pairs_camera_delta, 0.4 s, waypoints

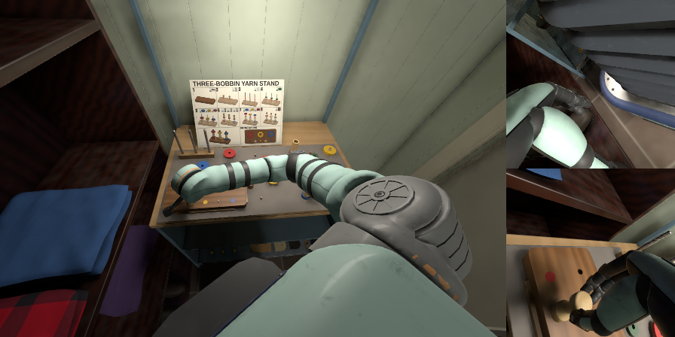R -221 94 586, -4 64 77, -63 -61 48, 18, tips 13 24 104, 17 56 105, 3 53 105. L -245 768 612, 1 82 57, 14 56 -82, 81, tips 13 10 103, 18 -89 104, 3 -90 105. Base. Head -36 48. Camera 1435, 4 -63 -77

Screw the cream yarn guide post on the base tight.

R: position x=+0 y=+0 z=+0 rotation rx=+0.3 ry=+1.5 rz=+1.4 grip=-15 thumb thumb_x=+2 thumb_y=+11 thumb_z=-4 index index_x=+0 index_y=-9 index_z=-2 middle middle_x=+0 middle_y=-3 middle_z=-1 | L: position x=+0 y=+0 z=+0 thumb thumb_x=+0 thumb_y=+0 thumb_z=+0 | base forward=+0 left=+0 turn_left=+0.0
